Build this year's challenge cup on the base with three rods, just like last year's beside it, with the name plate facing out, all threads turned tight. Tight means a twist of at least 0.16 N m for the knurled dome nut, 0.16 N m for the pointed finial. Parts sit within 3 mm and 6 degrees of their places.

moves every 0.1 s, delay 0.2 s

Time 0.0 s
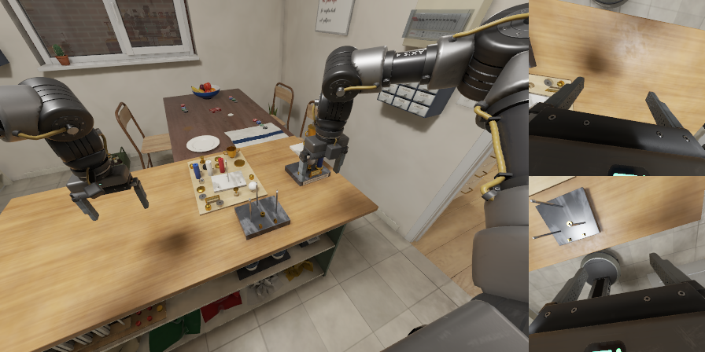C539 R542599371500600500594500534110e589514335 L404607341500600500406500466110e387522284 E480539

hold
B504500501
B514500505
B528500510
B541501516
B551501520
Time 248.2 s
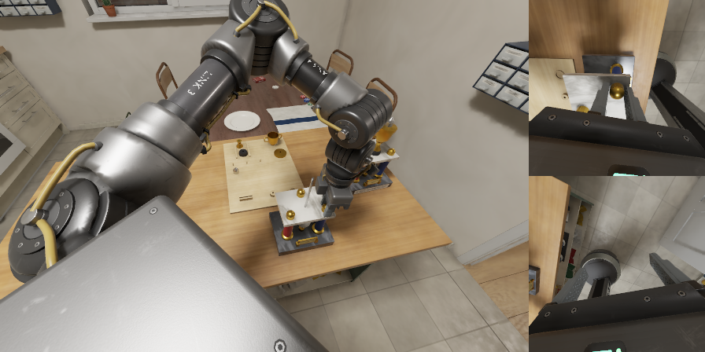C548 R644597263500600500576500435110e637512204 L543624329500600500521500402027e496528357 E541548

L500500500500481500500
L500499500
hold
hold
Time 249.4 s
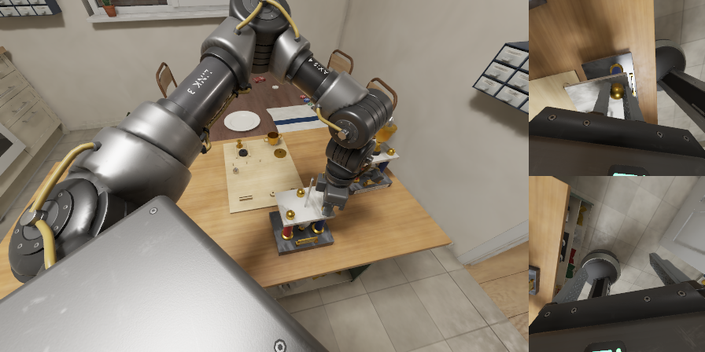C548 R644598263500600500576500435110e636512204 L543624329500600500454500411022e497524356 E541548

L500500500500518500505e501496498
L500500500500471500500
L500500500500441500500
L500500500500433500500
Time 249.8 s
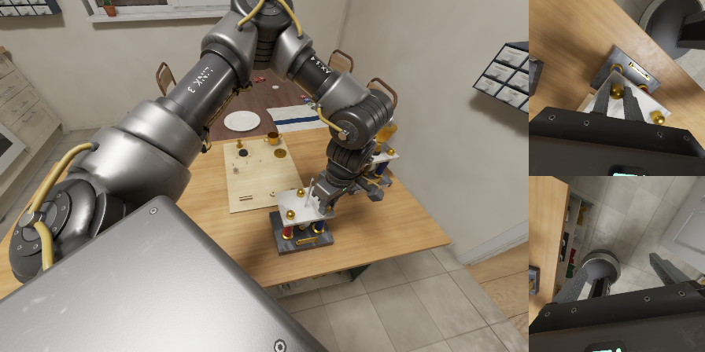C548 R644597263500600500576500435110e637512204 L543624329500600500429499430027e497523355 E541548

L499500501501433500500e498506503
L499500500500432500500
L500499500500432500500
L500500499500441500490
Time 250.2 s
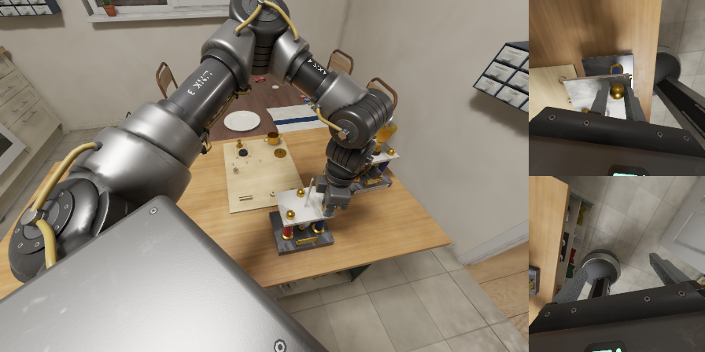C548 R644597263500600500576500435110e637511204 L543624329500600500510500401027e496526357 E541548

L500500500500482500500e501500500
L500501500500529500500
L500499500500560500500
L500500500501567500500
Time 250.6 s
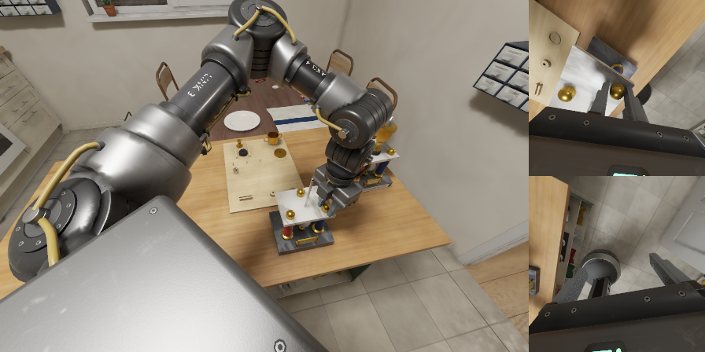C548 R644598263500600500576500435110e637512204 L543624329500600500530500404023e496528357 E541548

L500500500500568500500e502490495
L500500500500568500494
L500500500500568500500
L500500500500559500510
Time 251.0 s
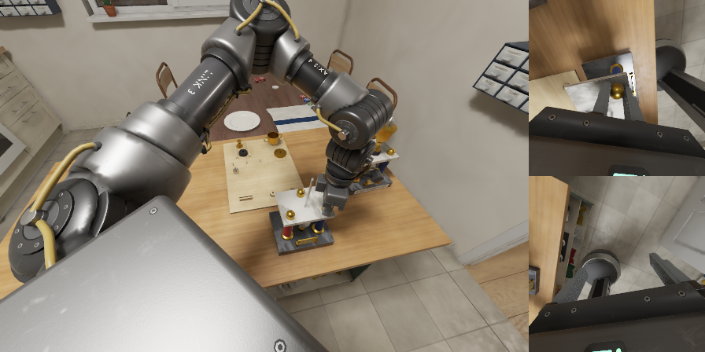C548 R644597263500600500576500435110e637511204 L543624329500600500443500418022e497524356 E541548

L500500500500517500505
L500499500500471500500e499502502
L500499500500440500500
L500500500500433500500
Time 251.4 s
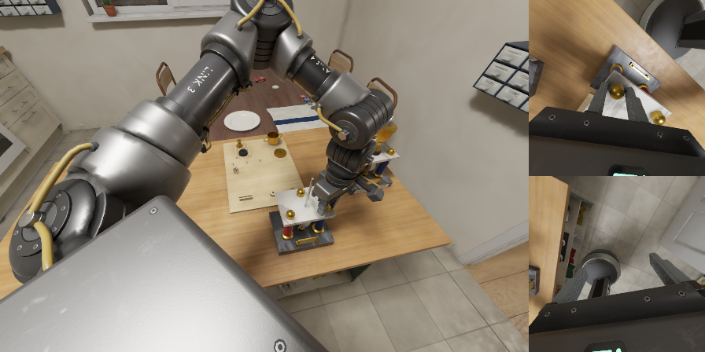C548 R644597263500600500576500435110e637511204 L543624329500600500429500430028e497523355 E541548

L499501500500432500500e497507504
L499500500500433500500
L500499500501433500500
L500500499500441500489
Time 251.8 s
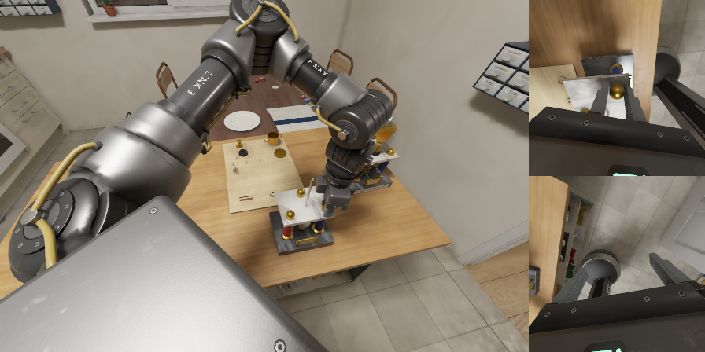C548 R644597263500600500576500435110e637512204 L543624329500600500510500401027e496526357 E541548

L500500500500482500500
L500500500500529500500e501495498
L500500500500559500500
L500500500500567500500
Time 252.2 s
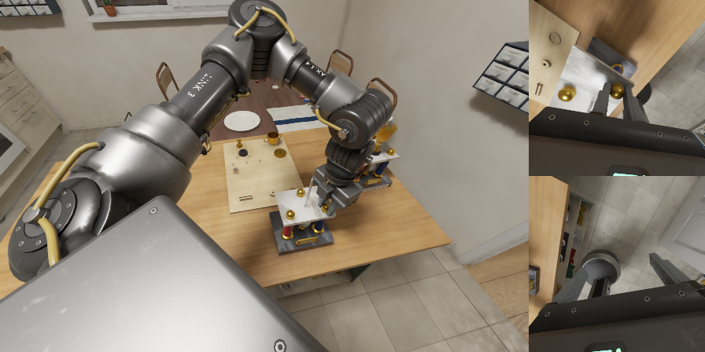C548 R644597263500600500576500435110e637511204 L543624329500600500540500408023e496528357 E541548

L500500500500568500500
L500500500500568500500e503490495
L500500500500568500500
L500500500500560500510
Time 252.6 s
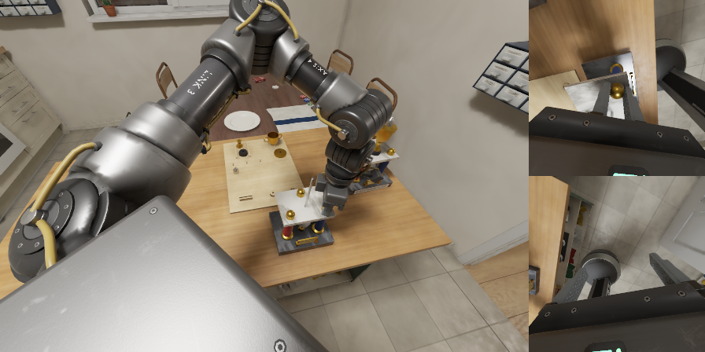C548 R644597263500600500576500435110e637512204 L543624329500600500444500417023e497525356 E541548

L500500499500517500505
L500500499500471500500e499502501
L500500500500441500500
L500499501500433500500
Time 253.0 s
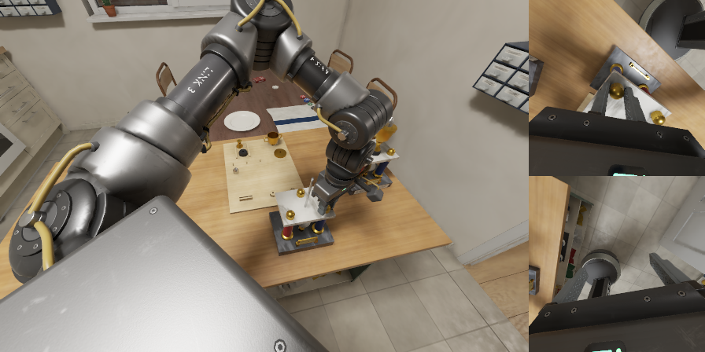C548 R644597263500600500576500435110e637511204 L543624329500600500437500423028e497524355 E541548

L500499500500432500500
L500500500500432500500e499507503
L500500500500433500500
L500500500500440500489
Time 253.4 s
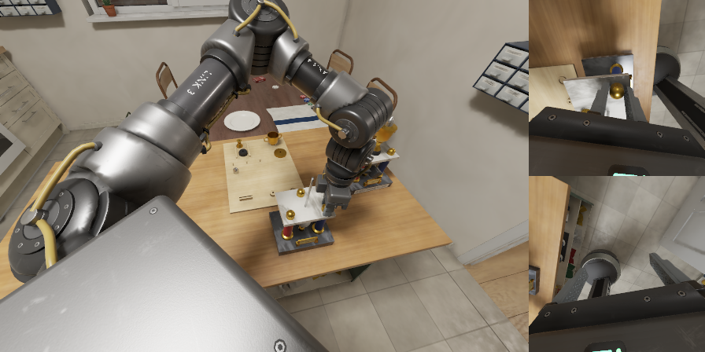C548 R644597263500600500576500435110e637512204 L543624329500600500521500402028e496527357 E541548

L499500500500482500500
L500500500500529500500
L500501500501559500500e504492495
L499501500501567500500
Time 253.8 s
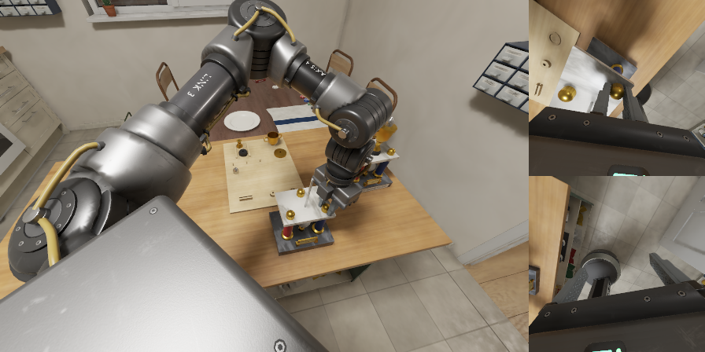C548 R644597263500600500576500435110e637512204 L543624329500600500530500405023e496528358 E541548

L499501500500568500500
L499501500500568500500e503491495
L499501500500568500500
L499500500500559500510
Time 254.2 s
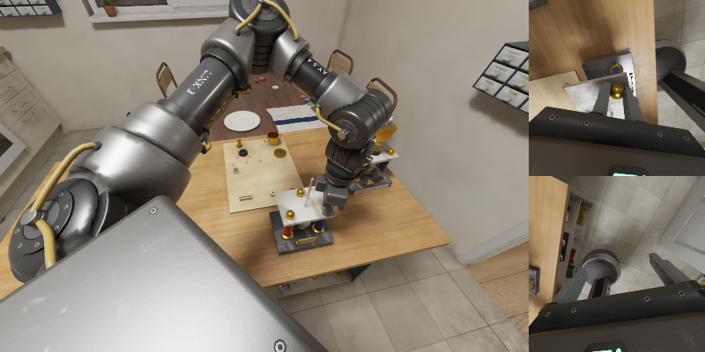C548 R644598263500600500576500435110e637512204 L543624329500600500444500417023e496525356 E541548

L500500500500517500504
L500500500500471500500
L500500500500441500500e499506502
L500500500500433500500
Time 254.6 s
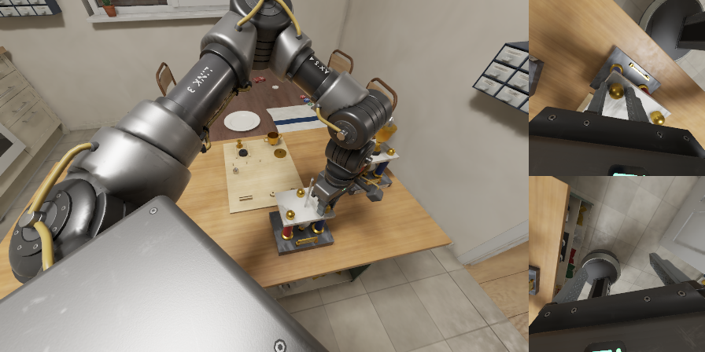C548 R644598263500600500576500435110e637512204 L543624329500600500437500423027e497524356 E541548

L500500500500433501500
L500500500500432500500
L500500500500432500500e499507503
L499500500500437500500
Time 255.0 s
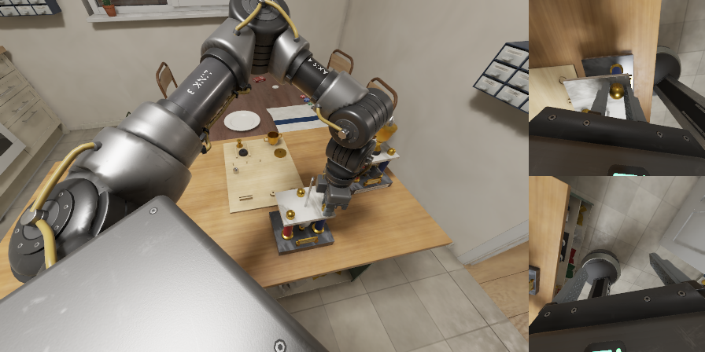C548 R644597263500600500576500435110e636511204 L543624329500600500510500401027e496527357 E541548

L499500500500458500500
L500500500500481500500
hold
L500500500
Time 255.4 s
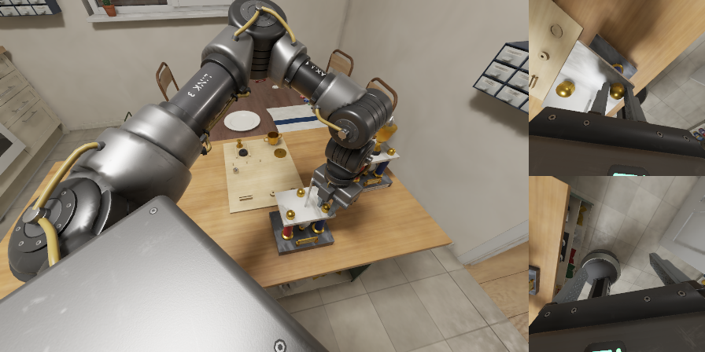C548 R644597263500600500576500435110e637511204 L543624329500600500565500424027e496529358 E541548

hold
L499500500500514500490
L500500500500537500500
L500500500500558500500e503493496
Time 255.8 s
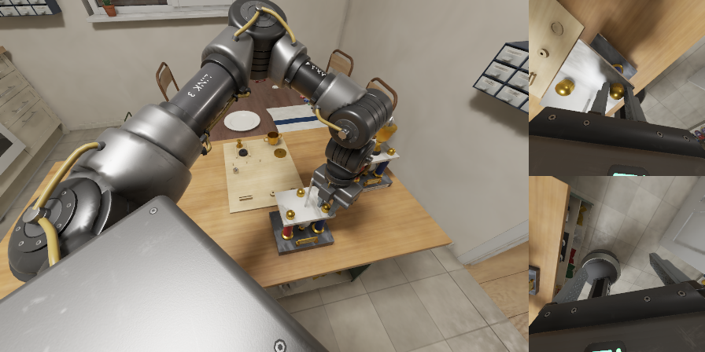C548 R644597263500600500576500435110e637511204 L543624329500600500556500417027e496529358 E541548

L500500500500566500500
L500500500500567500500
L500500500500568500500e503491495
L500500500500568500500
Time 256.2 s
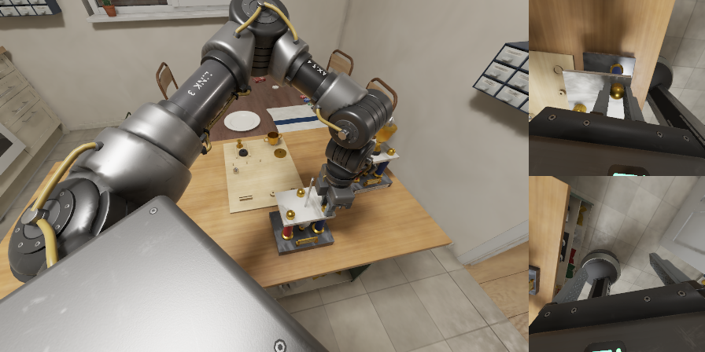C548 R644597263500600500576500435110e637512204 L543624329500600500486500401023e496526357 E541548

L500500500500568500500
L500500500500541500510
L500500500500493500505
L500500500500452500500e499503502
